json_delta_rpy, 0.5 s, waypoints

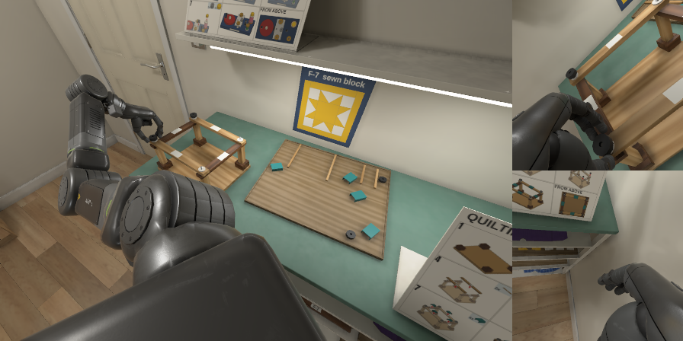R 277 -375 204, -25 4 -97, 95 -16 -26, 96, tips 15 -12 123, 21 106 124, 4 106 125, -13 107 122, -28 104 102. L -19 784 168, 0 -1 -100, -94 -34 0, 27, tips 17 -26 124, 25 -69 126, 6 -68 125, -10 -42 57, -22 -41 52. Base. Head 62 46. Camera 26 73 618, 33 61 -72, 88 -47 0

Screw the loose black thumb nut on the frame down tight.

{"right": {"position": {"x": 0.2, "y": -1.1, "z": -0.3}, "rotation": {"roll": 0.1, "pitch": 0.0, "yaw": 0.0}}, "left": {"position": {"x": 1.4, "y": -2.3, "z": 1.2}, "rotation": {"roll": 0.2, "pitch": -0.1, "yaw": 61.5}, "grip": 0.33, "thumb": {"thumb_x": -1.7, "thumb_y": 3.0, "thumb_z": 0.0}, "index": {"index_x": -0.8, "index_y": -1.3, "index_z": 0.0}, "middle": {"middle_x": 0.0, "middle_y": -2.3, "middle_z": 0.2}, "ring": {"ring_x": 0.1, "ring_y": 1.1, "ring_z": 7.2}, "little": {"little_x": 1.8, "little_y": 2.6, "little_z": 6.4}}}
